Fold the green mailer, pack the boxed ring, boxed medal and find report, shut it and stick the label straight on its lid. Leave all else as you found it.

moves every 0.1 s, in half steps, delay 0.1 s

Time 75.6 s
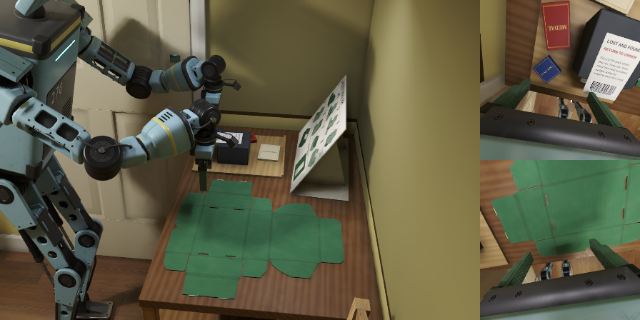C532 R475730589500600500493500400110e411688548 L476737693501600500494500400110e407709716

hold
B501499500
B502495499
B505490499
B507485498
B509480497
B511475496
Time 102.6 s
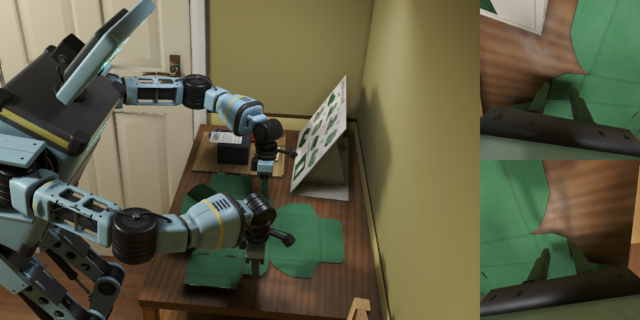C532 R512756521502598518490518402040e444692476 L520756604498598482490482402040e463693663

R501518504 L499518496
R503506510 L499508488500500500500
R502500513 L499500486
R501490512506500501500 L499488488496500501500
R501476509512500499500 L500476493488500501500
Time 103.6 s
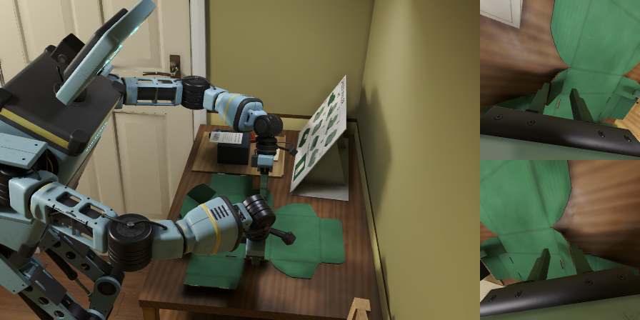C532 R513749529505591541491541409040e442694474 L519748596496591459491459409040e462695666

R506488574514500499500 L492488424487500502500e510508466
R506510574 L494510426
R507530564 L493530436
R505544551 L494544450
R503548535 L497548468
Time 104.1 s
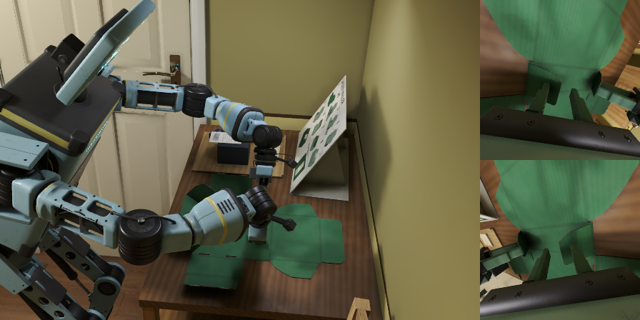C532 R515750548505587550491550414040e445698482 L517750576494587450492450414040e464698657

R502534516 L500534483
R500512503498500501500 L499512496502500499500
R498488487483500507500 L499486513515502504500
R493466470467498516495 L498466528533502511495
R491462457461496521500 L500462542544502513500
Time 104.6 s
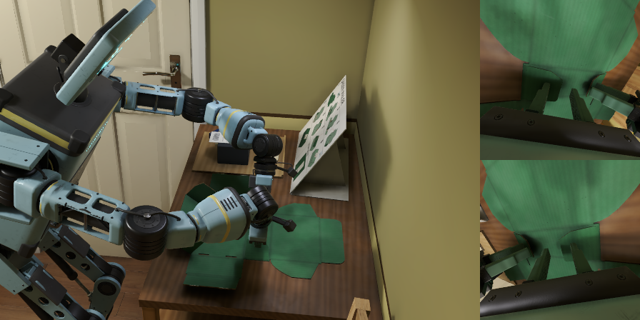C532 R515753550501591542490542410040e447699488 L517753575492590458492457410040e465699652

R487476448458496523488e521450554 L497476551549504514484
R486492439453494524500 L498492563549506514500
R487500438454492521500 L498500566547508513500
R490504458471496514500 L498504546531506509500
R496500484489498505500 L500500517514502502500
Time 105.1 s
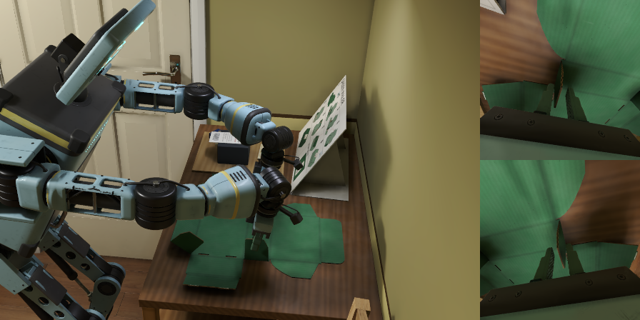C532 R512749535481598504490502401024e452689501 L517749590480598499490497401024e467689639

hold
hold
hold
hold
R500500500500500500476 L500500500500500500476
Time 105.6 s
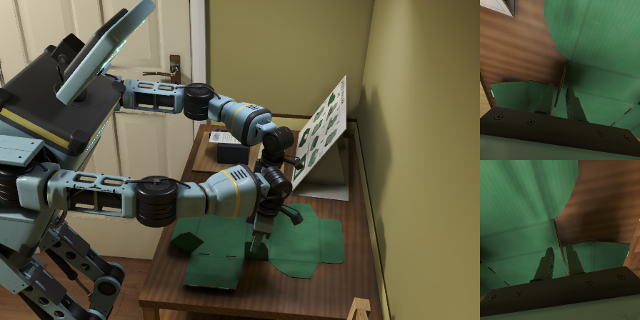C532 R511749534480598502490500400024e452688503 L517749591480598502490500400024e467689637

hold
hold
hold
R499502498499500498500
R496500498497500490500 L497498502500500490500e501488529
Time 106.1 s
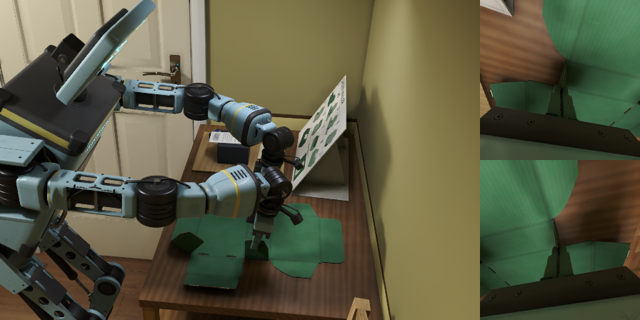C532 R511749534480598502490500401002e452688503 L517749591480598502490500401002e467689637

R490498497496500478500 L490498503499500478500
R486498498496500471500 L487496502497500472500
R485498496495500469500 L484498502498500470500
R483500497495500462500e476478429 L482498503498498462500
R479500498495500455500 L479500505497500455500
